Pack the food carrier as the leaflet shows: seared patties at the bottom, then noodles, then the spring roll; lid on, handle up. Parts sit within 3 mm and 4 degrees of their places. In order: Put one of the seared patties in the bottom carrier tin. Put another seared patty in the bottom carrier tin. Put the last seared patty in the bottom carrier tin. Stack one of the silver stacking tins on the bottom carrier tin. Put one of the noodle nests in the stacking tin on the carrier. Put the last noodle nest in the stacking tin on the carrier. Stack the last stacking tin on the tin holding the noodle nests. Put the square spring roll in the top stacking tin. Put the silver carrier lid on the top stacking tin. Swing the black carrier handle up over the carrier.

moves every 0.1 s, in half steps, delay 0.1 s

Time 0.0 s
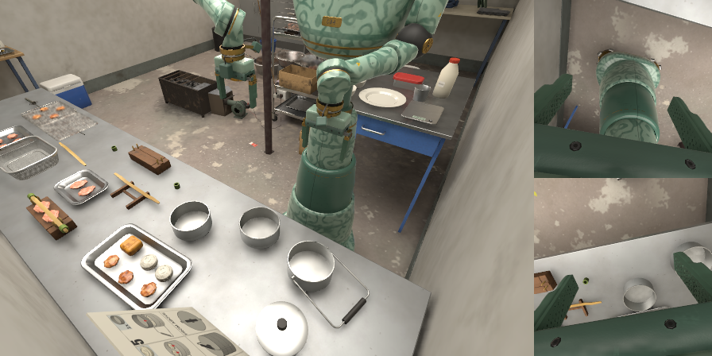C541 R474595447499600500581500442110e448518511 L539621415500600500418499557110e600556453

hold
L502498493497500503500
L502496480494500505500
L505490459486500509500
L507486437478500514500
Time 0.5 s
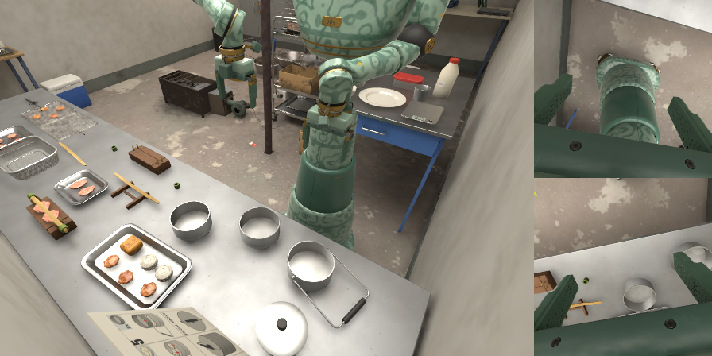C541 R474595447499600500581500442110e448519510 L539620412497600497418499557110e601556452

L511482423471500519500
L511480417471500522500
R501498502 L510480416471500522500
L509480414470500520500
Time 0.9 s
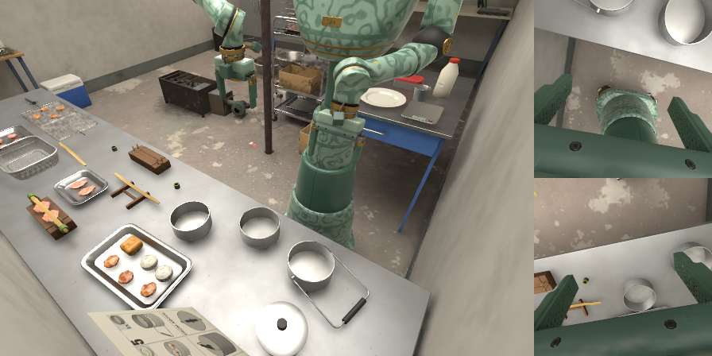C541 R474595447499600500581500442110e448519510 L541616396484596478418500557110e610556447

L509478414470500520500
L510478419470500520500
L509482433476500518500
L507486452482502513500
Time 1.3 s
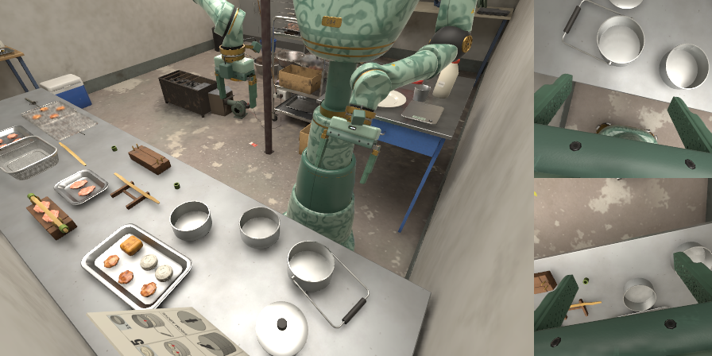C541 R474595447499600500581500442110e448518511 L543612378472587459418500557110e618555441

L502490475488500507500
L501496492
hold
hold
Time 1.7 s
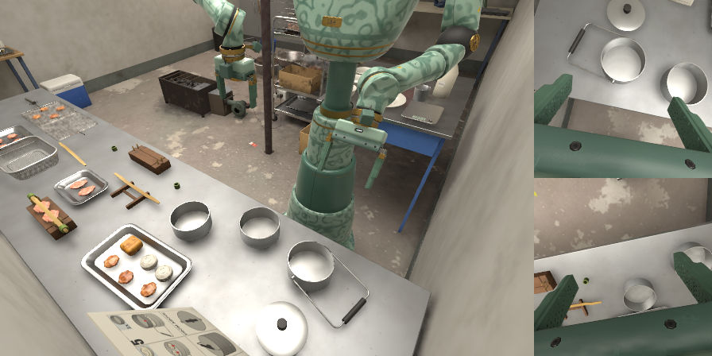C541 R474595447499600500581500442110e448518511 L543611373468582453418500557110e621554439

hold
hold
hold
Re497504500 Le505506493
R500498500
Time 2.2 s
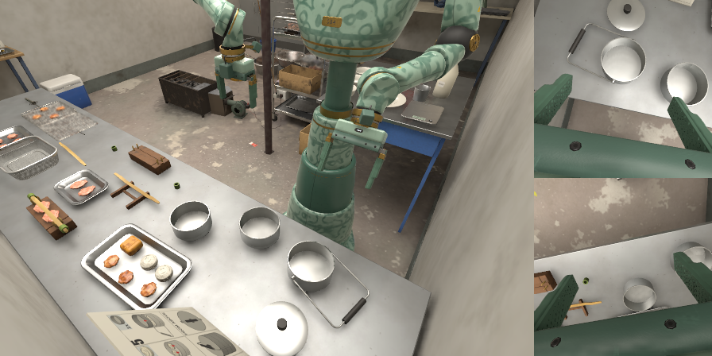C541 R474595447499600500581500442110e448518511 L543611373468582453418500557110e621554439

Re496508501 Le504516499
Re493510501 Le503520500
Re493514501 Le503524500
Re493512501 L500496500e503524500
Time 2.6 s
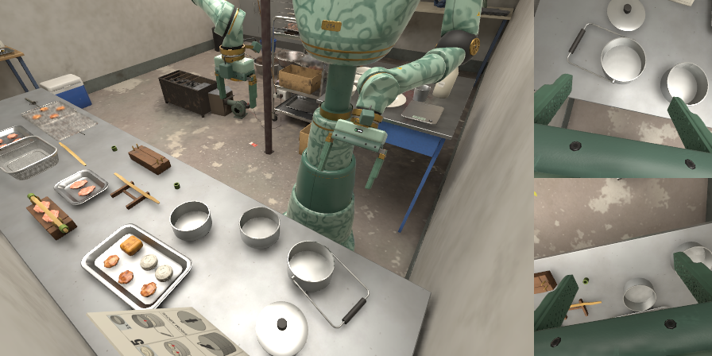C541 R475595447499600500581500442110e447520511 L543611373468582453418500557110e622557438

Re493514501 Le501528502
Re490516501 Le501532502
Re490516501 Le500534500
Re490518501 Le500536497
